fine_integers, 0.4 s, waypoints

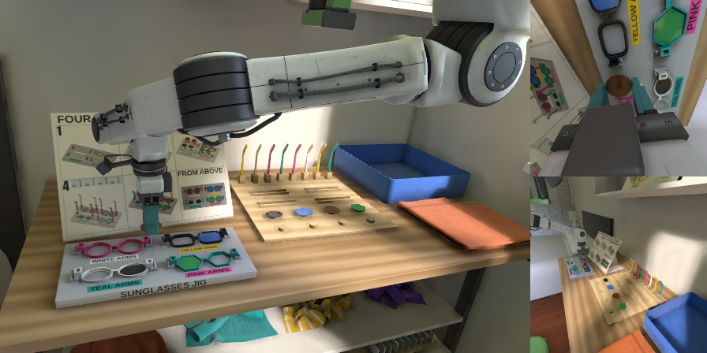R 600 470 75, 1 0 -100, -99 -14 0, 46. Base. Camera -172 419 508, 90 -23 -37, -21 -97 9
59993,46993,7503,-23676,20646,-108,4584,0,0,0

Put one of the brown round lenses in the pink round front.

58209,56110,6959,-23638,20602,-54,4100,2,0,-1
